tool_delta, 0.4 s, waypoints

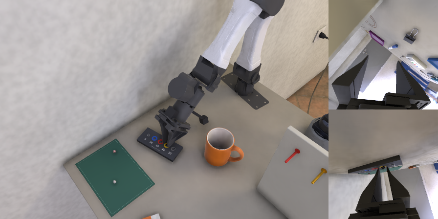R -6 734 498, -57 66 -49, 64 -1 -77, 19. L 416 638 119, -81 47 -34, 56 46 -69, 75. Camera 757, -2 76 65, 100 2 0

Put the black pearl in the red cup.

R500500501500500500488
